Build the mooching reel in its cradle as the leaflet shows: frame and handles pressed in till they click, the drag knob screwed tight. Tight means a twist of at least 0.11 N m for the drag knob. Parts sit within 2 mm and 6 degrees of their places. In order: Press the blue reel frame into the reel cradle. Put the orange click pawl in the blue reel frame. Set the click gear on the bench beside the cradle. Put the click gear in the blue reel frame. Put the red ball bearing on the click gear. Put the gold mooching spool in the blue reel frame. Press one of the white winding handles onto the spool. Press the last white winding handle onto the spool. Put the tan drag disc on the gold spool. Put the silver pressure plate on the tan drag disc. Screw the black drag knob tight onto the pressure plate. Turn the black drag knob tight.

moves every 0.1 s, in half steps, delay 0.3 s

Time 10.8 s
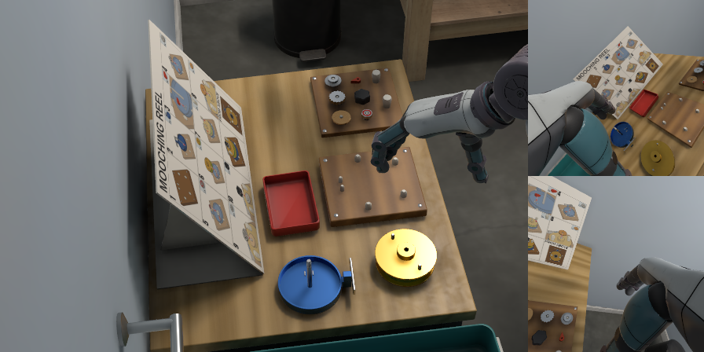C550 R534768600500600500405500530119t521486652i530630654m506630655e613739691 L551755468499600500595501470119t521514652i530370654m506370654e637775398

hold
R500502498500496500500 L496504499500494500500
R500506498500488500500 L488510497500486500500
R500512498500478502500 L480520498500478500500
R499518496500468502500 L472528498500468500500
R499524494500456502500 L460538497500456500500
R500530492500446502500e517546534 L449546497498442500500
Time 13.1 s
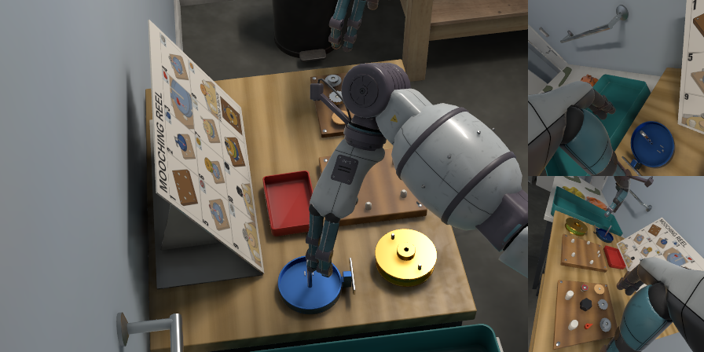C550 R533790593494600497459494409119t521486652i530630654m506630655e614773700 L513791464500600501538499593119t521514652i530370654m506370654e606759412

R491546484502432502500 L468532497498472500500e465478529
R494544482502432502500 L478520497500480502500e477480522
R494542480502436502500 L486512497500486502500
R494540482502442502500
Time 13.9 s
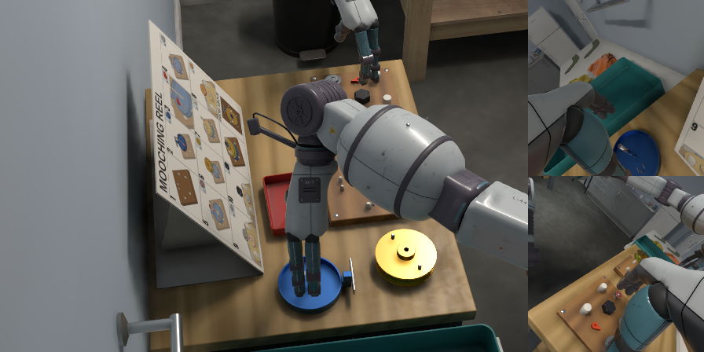C550 R531807586495599491541494409119t521486652i530630654m506630655e600786683 L502801463500600500504500600119t521514652i530370654m506370654e595751421

R497512495502488500500
hold
hold
hold
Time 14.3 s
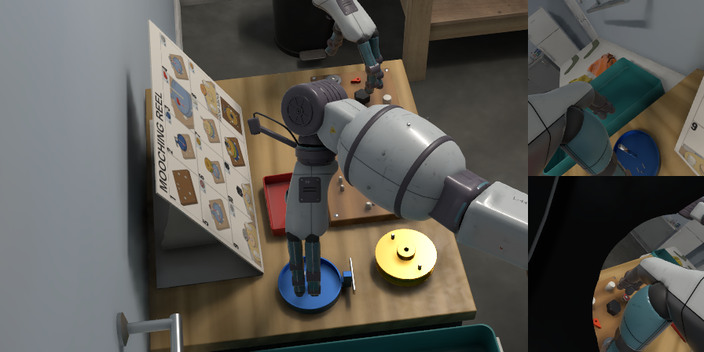C550 R530811584496600491557495418119t521486652i530630654m506630655e596787675 L502801463499600500504500600119t521514652i530370654m506370654e595751421

hold
Re502474509
Re504442517
R500500500e504426517
Re505428513 L500500500
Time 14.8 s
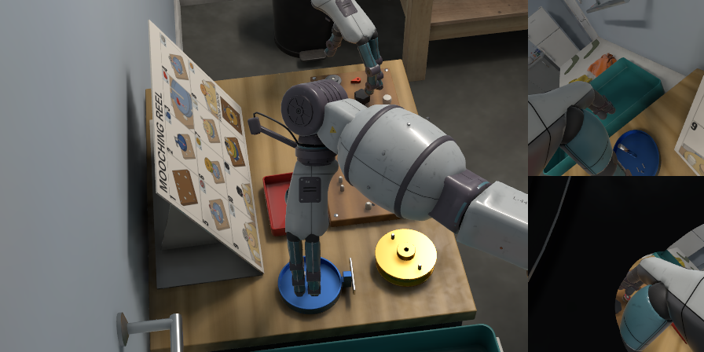C550 R530812584496600492558496419119t521486652i530630654m506630655e595787674 L502801463499600500504500600119t521514652i530370654m506370654e595751421

Re506428510
Re509428508
Re506428501
Re507428497
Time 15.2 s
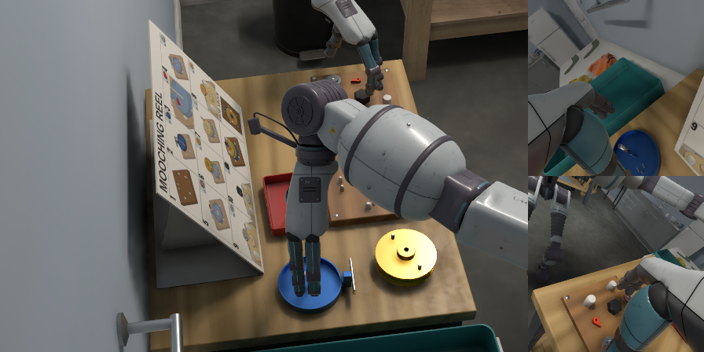C550 R530812584496600492558496419119t521486652i530630654m506630655e596770678 L502801463499600500504500600119t521514652i530370654m506370654e595751421

Re508428493
Re508432491
Re507432485
Re508430481
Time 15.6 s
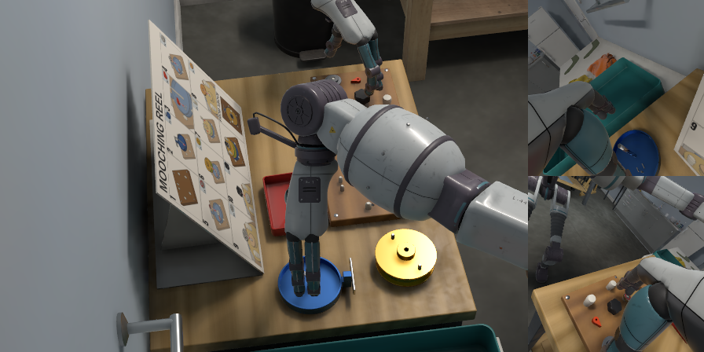C550 R530812584496600492558496419119t521486652i530630654m506630655e598755677 L502801463500600500504500600119t521514652i530370654m506370654e595751421

R500498500e509428477
Re507440477
hold
R500500502e500486492
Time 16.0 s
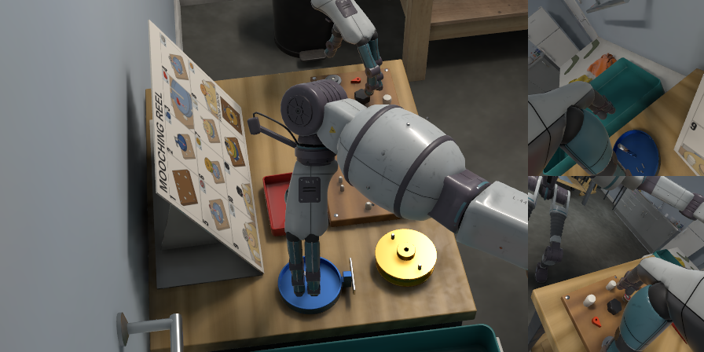C550 R530812584496600492558496419119t521486652i530630654m506630655e599744674 L502801463500600500504500600119t521514652i530370654m506370654e595751421

hold
hold
hold
L500520500e502498498
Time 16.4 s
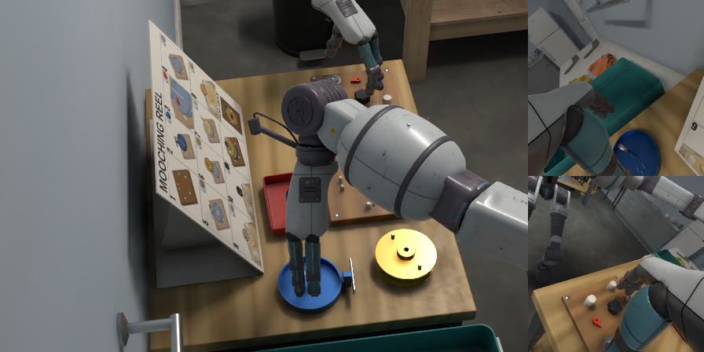C550 R530812584496600492559496419119t521486652i530630654m506630655e600736671 L502801463499600500504500600119t521514652i530370654m506370654e595751421

L500542500500502500500e502492500
L500560500e502486502
L498564500e500494502
L500558498e498508500
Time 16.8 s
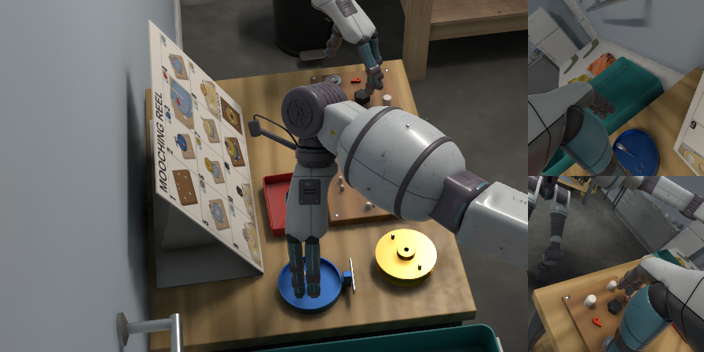C550 R530811584496600492559496419119t521486652i530630654m506630655e600736671 L502803463499600500504500600119t521514652i530370654m506370654e595751421

L500548498e498508500
L500536498e500506498
L500526500e500506498
L502518500
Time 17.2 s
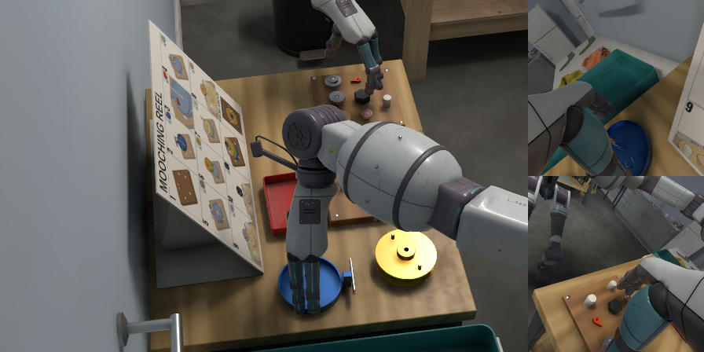C550 R530812584496600492558496419119t521486652i530630654m506630655e600736671 L501816463500600500505500600119t521514652i530370654m506370654e594750421

L500512500
L500506500
hold
hold
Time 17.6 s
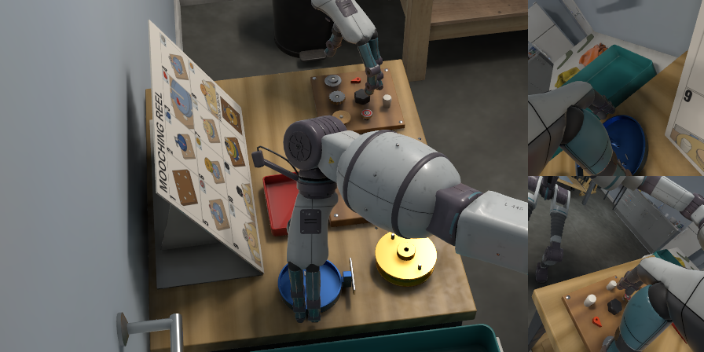C550 R530812584496600492559496419119t521486652i530630654m506630655e600736671 L502821462500600500505500600119t521514652i530370654m506370654e594751421

L500502500t500499500i500501500m500502500
Lt500496501i500505501m500505500
Lt500496501i500505501m500505500
L502500500t500494501i500507501m500505500
Lt500493501m500505500
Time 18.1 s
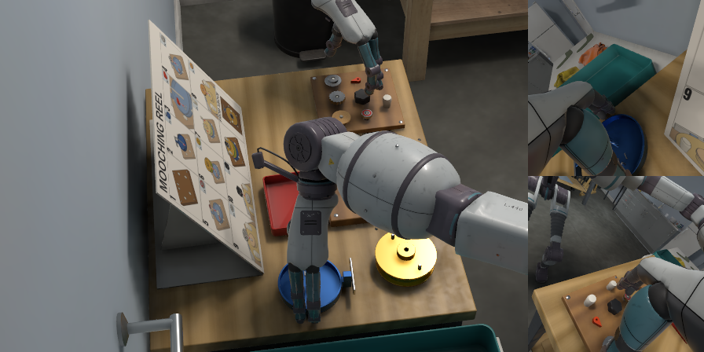C550 R530812584496600492559496419119t521486652i530630654m506630655e600736671 L502822462499600500505500600119t521513652i530372654m506371654e594751421

Lt500494500i500504500m500505500
Lt499500500i500498500m500505500
Ri499500500m500492500 Lt500497501i500501500m500501500
Ri496500500m500468494 L500500500t500496501
Ri493500499m501439471 Lt500495501i500503500
